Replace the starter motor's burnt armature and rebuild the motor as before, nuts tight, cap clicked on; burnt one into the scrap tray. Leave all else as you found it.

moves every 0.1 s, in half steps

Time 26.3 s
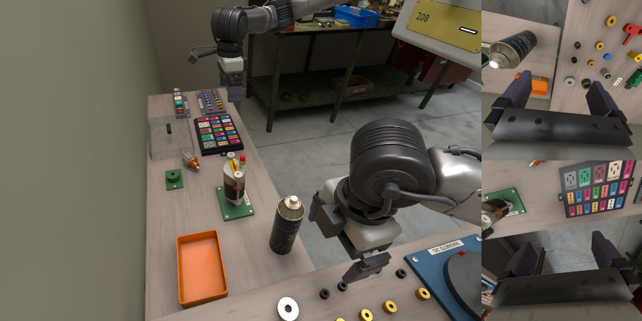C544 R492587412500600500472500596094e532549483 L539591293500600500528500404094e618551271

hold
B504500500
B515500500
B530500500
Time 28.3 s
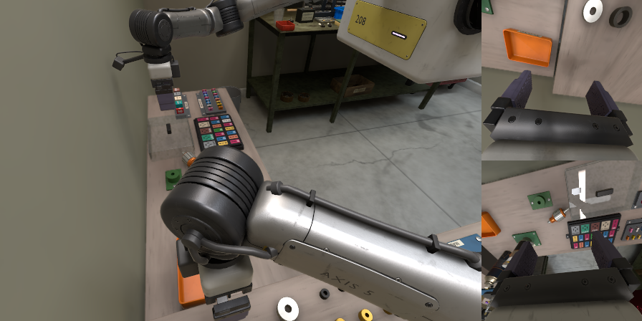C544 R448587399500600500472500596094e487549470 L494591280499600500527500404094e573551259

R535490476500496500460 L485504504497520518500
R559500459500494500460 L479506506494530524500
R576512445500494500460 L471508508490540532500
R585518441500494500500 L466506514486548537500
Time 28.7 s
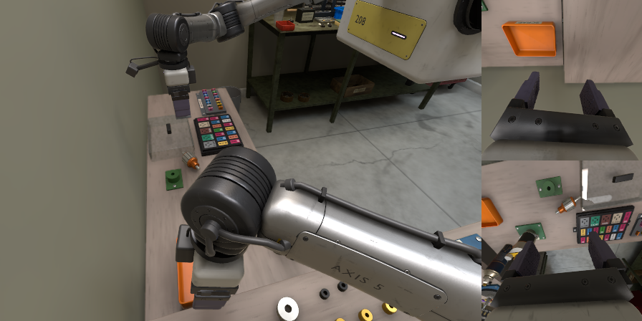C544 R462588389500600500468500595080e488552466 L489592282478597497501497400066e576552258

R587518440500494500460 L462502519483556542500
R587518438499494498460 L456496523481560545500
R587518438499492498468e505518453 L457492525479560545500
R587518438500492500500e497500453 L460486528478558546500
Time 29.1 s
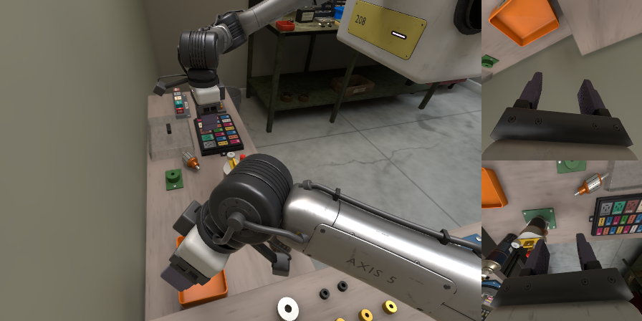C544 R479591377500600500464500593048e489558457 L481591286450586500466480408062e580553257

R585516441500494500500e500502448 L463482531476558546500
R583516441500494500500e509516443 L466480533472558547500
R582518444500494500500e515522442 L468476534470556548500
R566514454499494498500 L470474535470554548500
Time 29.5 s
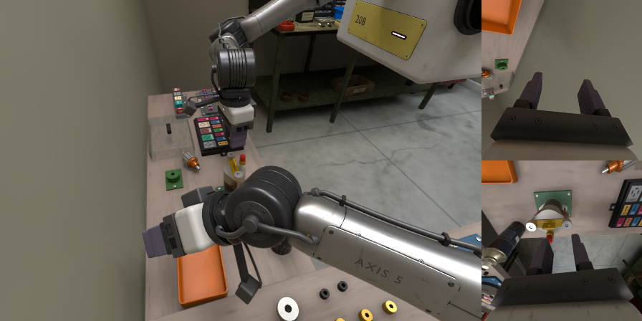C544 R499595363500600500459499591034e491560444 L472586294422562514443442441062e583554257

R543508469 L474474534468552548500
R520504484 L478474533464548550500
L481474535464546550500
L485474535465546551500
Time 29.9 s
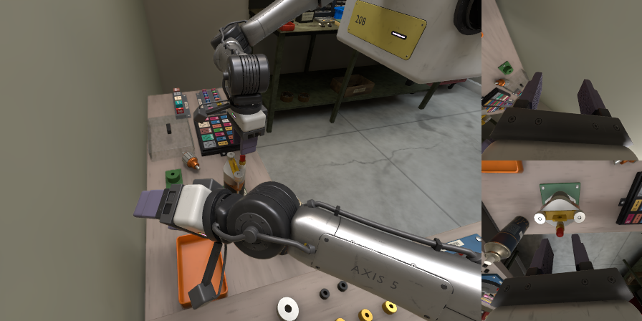C544 R503596359500600500458500591034e492562439 L467580302412536532457412481062e583552256

L489476534463544552500
L494478531461542553500
L496480530461540554500
L499486527461540554500
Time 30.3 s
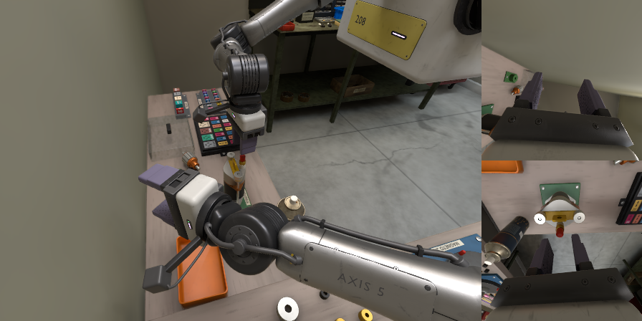C544 R503596359500600500458500591034e492562440 L466576309416513552496402518062e579548255

L503490526463538554500
L506494523464536556500
L510500520464536556500
L511504516464536556500
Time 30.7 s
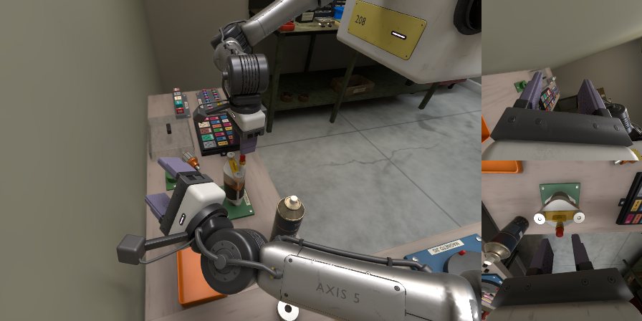C544 R503596360500600500458500591034e492562440 L468575313432498573544419539062e574549257

R500500500 L511506511466536557500
L514510506468534557500
L515516502470534554500e467506517
L515518496470534554500
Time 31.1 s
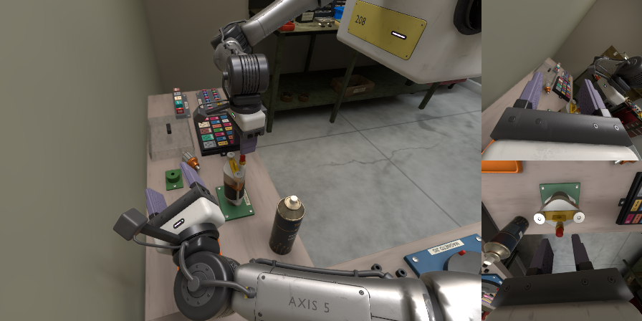C544 R503596360500600500458500591034e492562440 L471578314456494590582457537062e568552261

L512516492473534553500
L512516490478532546500
L511516489482528538500
L509512487485522529500
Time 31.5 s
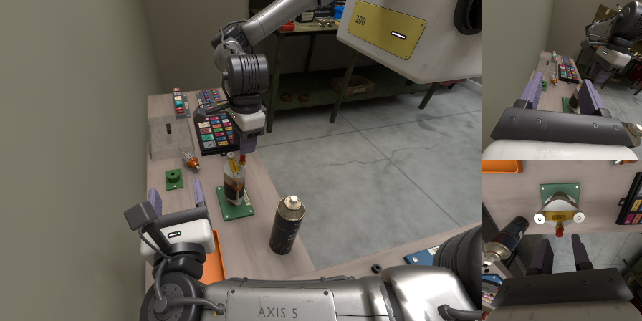C544 R503596360500600500458500591034e492562440 L474582312479498598598493521062e560553266

L505506488489516520500
L502502493494508510500
hold
hold
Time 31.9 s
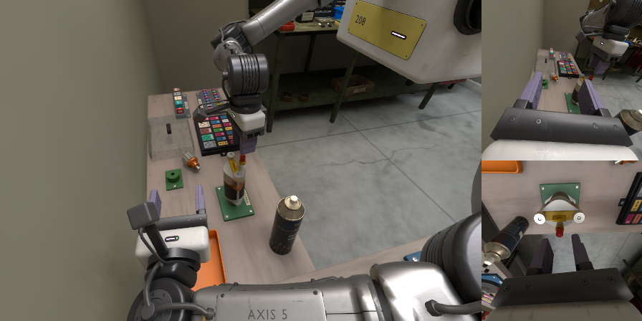C544 R503596360500600500458500591034e492562440 L474582311484500599599500516062e558553267

hold
R499514496
R498528494
R499532496
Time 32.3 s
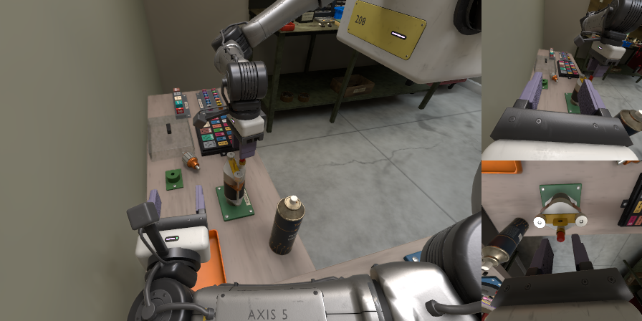C544 R503600359500600500458500591034e493563439 L474582310484500599599500516062e558553267

R499530496498500501491
R499528498
R500524500
hold
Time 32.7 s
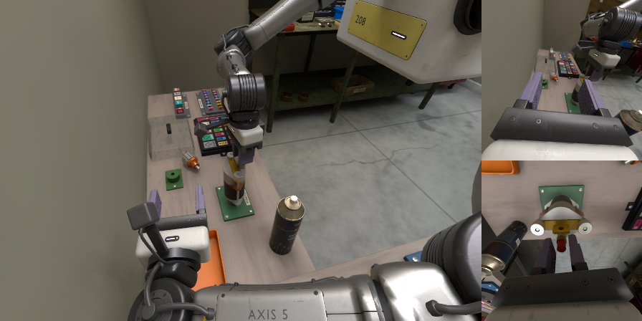C544 R503606359500600500458501591025e495566440 L474582310484500599599500516062e558553267

R500504500
hold
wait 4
R499498498500500500475
hold
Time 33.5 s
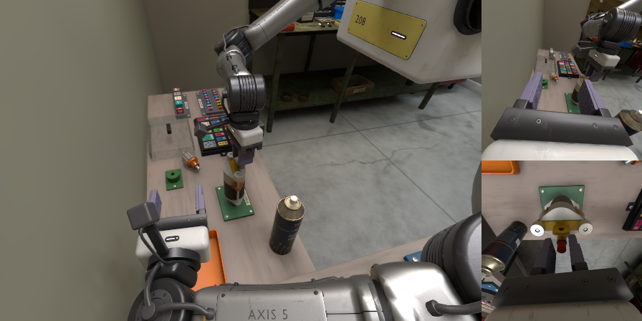C544 R503606358500600499458501591025e495566440 L474582310484500599599500516062e558553267

hold
hold
hold
hold
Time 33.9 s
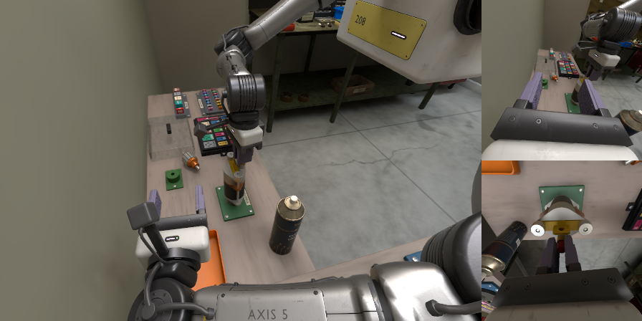C544 R503605358500600499458501591013e495566440 L474582311484500599599500516062e558553267

hold
R500490500
R500480500
R500470500
R500468500
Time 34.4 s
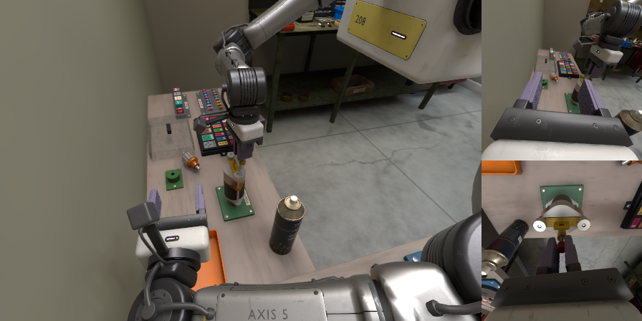C544 R503601358500600499458501591013e494565440 L474582310484500599599500516062e558553267

R500484500 L500502500
hold
hold
hold
R492492515500498500500
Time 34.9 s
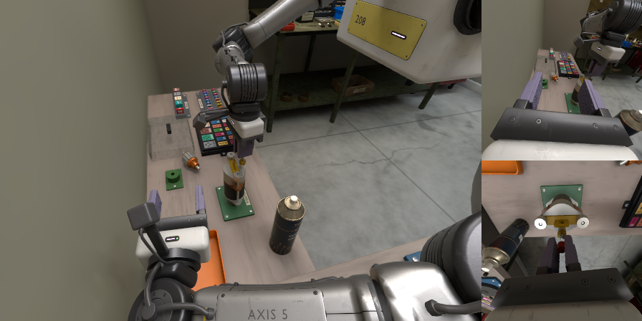C544 R503600358500600499458501591013e494564439 L474583311484500599599500516062e558553267

R482486532500496500500
R469498559502496499500
R458520580502494499500
R455534590500494500500e497494594
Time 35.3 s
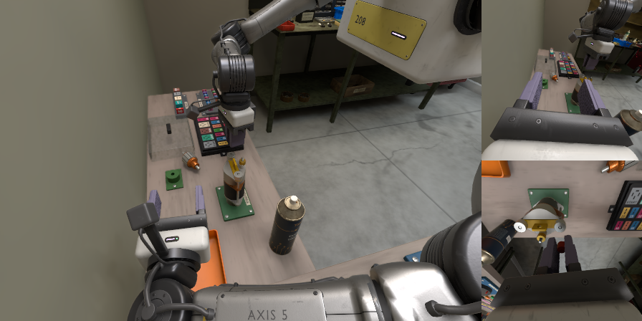C544 R496600370500600500455500589013e492563452 L474582310484500599599500516062e558553267

R453542590500494500500e503492593
R455554583500494500500e511498582
R460566573501494502500
R470582556501494502500
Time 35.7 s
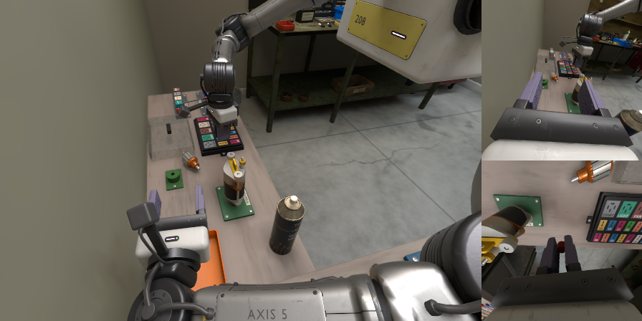C544 R487612389500600500451500587013e494562470 L474583311484500599599500516062e558553267

R479594537500494500500
R491604519500494500500
R496606507500494500500
R500598500500494500500
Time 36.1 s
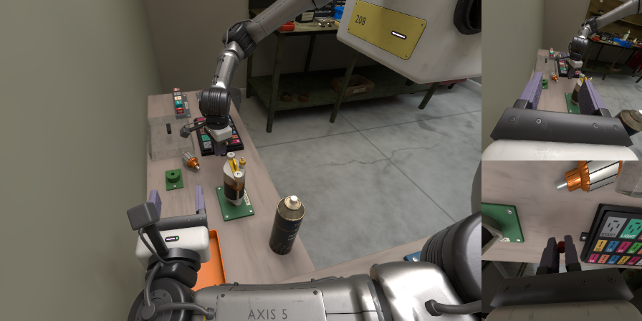C544 R484635394501600500447500584013e500569472 L474582311484500599599500516062e558553267

R502586499e517526479
R500560500499498502500
R500534500
R500516500
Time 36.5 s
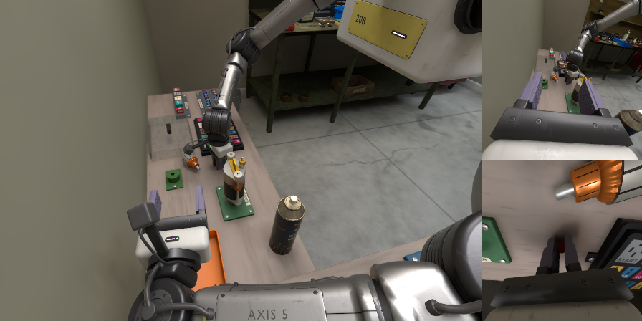C544 R484649394500600500445500583013e503574469 L474582310484500599599500516062e558553267

hold
hold
R500500500
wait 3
R500500500500500500510
R500500500500500500509
hold
hold
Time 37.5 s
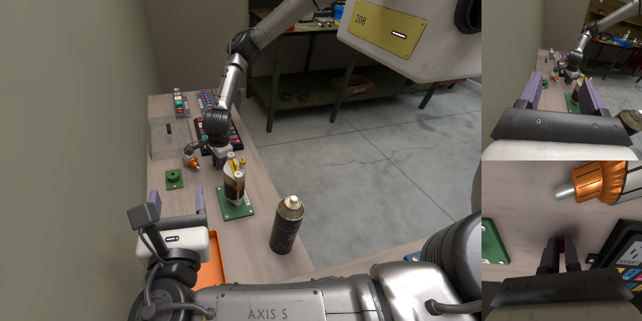C544 R484649394500600500445500583016e503574469 L474582311484500599599500516062e558553267

hold
hold
R499492498
R500472500
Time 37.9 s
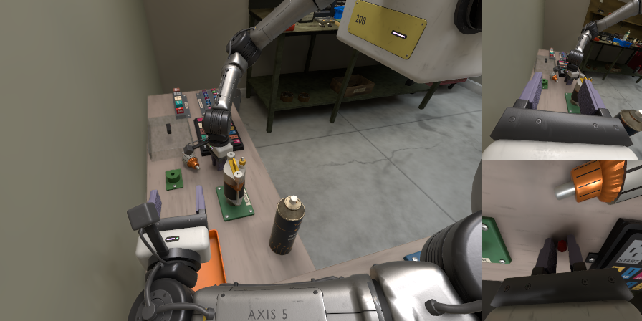C544 R484647394500600500445500583022e503574469 L474582310484500599599500516062e558553267

R500448500502498499506
R500424500502496499500
R499406498500494500500
R501398498500494500500
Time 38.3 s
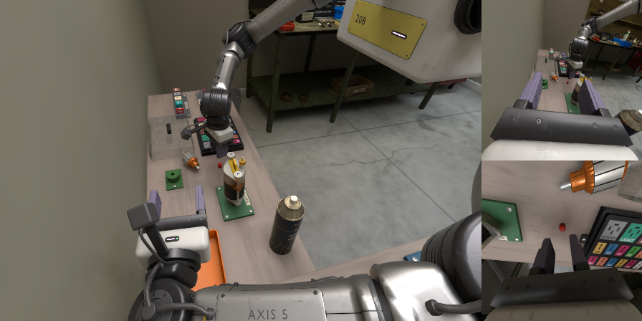C544 R484629394499600500442500581028e499568472 L474582310484500599599500516062e558553267

R507402490499494498500e474462503
R518412468499494498500e474468480
R525422449500494500500e476478459
R534430435500494500500
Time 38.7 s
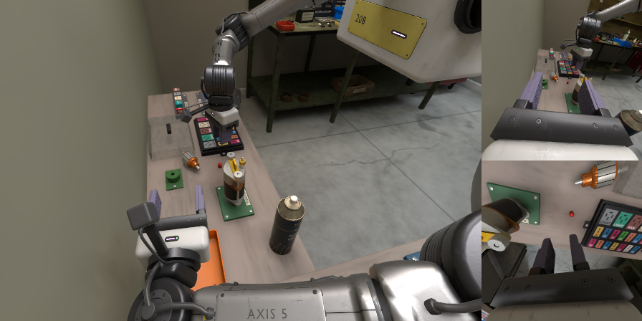C544 R488610386500600500438500579028e494561469 L474582310484500599599500516062e558553268

R536436430500496500500
R537438431502496499500
R533452439502494499500
R526480451500494500500
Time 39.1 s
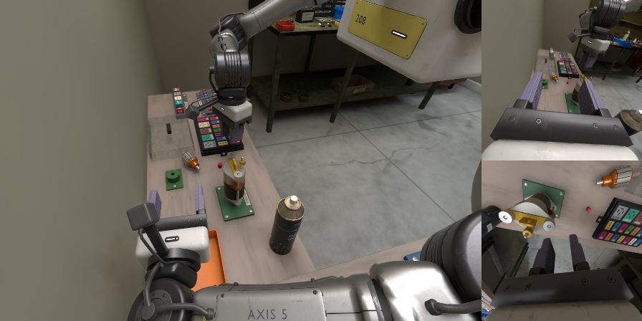C544 R496599372500600501435499576028e490559454 L474582310484500599599500516062e558553268

R517512466500496500500
R510544483499496498500
R505560495499496498500
R501552502
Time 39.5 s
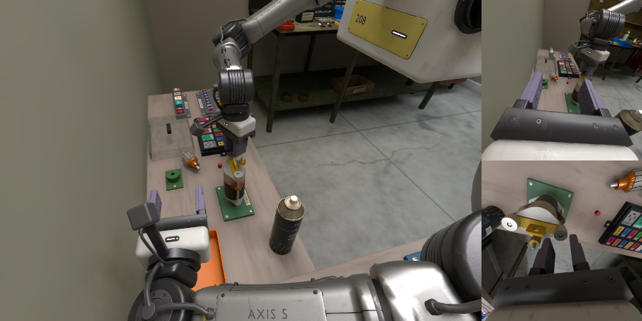C544 R498608368501600501433500574028e492563450 L474583311484500599599500516062e558553268

R500532500
R498514501
hold
hold
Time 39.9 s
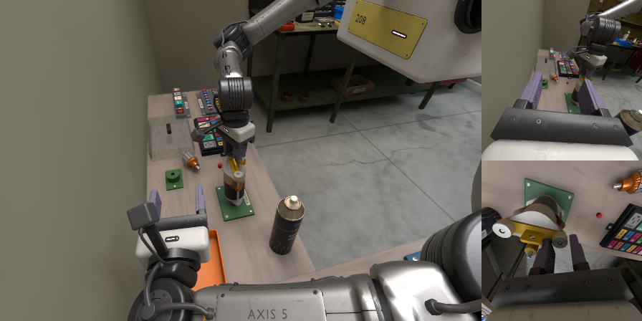C544 R497611368500600501433500574028e493565450 L474582311484500599599500516062e558553267

hold
R500500500500500500472
hold
hold
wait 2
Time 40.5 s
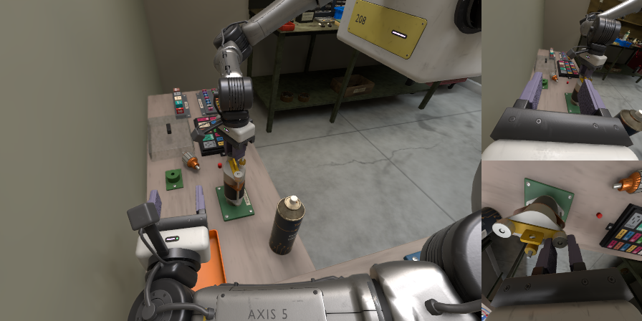C544 R497611368500600500433500574021e493565450 L474582310484500599599500516062e558553267

hold
R498500501500480500500
R495500504498436501500e480472503
R491500505498400501500
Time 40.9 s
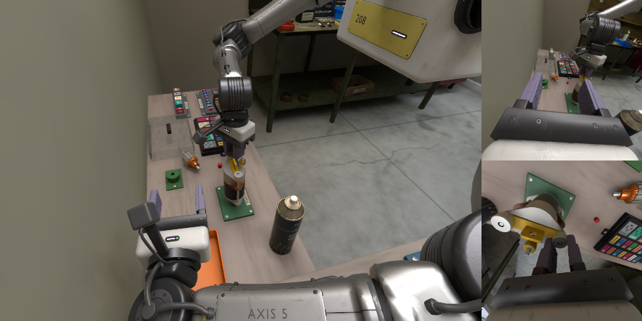C544 R497611369500600500418500558021e492562450 L474583311484500599599500516062e558553267

R488498503500386500500
R488498501500384500500
R489498497500384500500
R490498494500386500500
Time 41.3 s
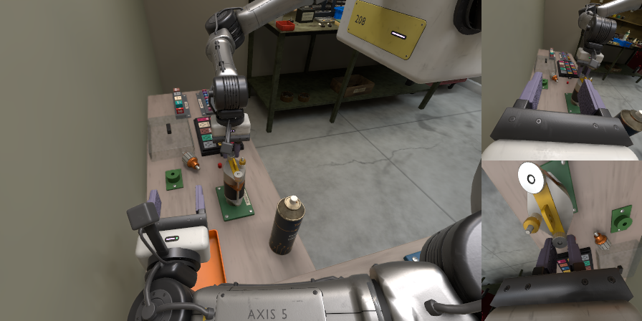C544 R494611369500600500403500475021e487554450 L474582311484500599599500516062e558553267

R492498492500386500500e484460486
R493498490500384500500
R495498489500384500500
R497498490500402500510
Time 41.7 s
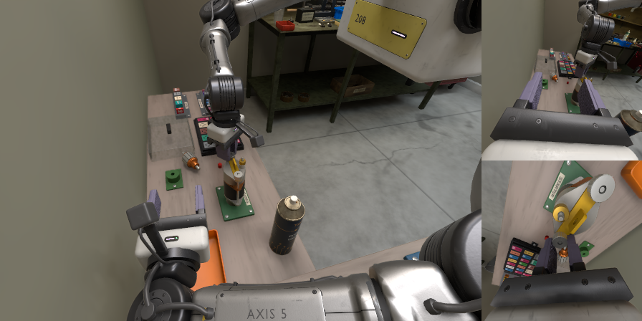C544 R492611368500600500457500410021e484546447 L474582311484500599599500516062e558553268

R500498494500442500507
R502498499500496500500
R504500505500558500500
R505500511500600500500
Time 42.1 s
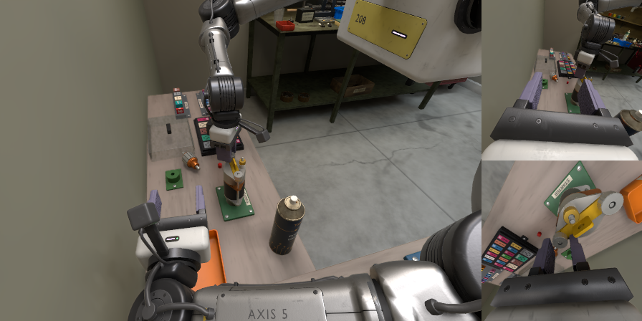C544 R492611367500600500462500407028e484546446 L474582310484500599599500516062e558553268

R507500510500612500500e509526518
R509502510500614500500e510526514
R510500506500616500500
R511500503500616500500
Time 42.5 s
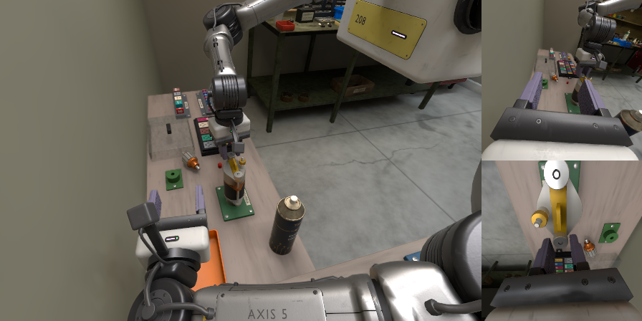C544 R494611369500600500405500469028e486553450 L474582311484500599599500516062e558553267

R513502501500616500500
R514502498500616500500
R513500494500616500500
R509500495500598500472e518530497
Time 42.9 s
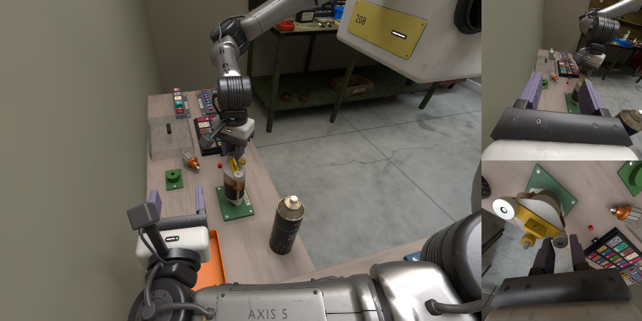C544 R496611369500600500410500544028e491562450 L474582311484500599599500516062e558553267

R505500496500556500500
R500500500500504500500
R495500504500442500500
R491500505500400500500
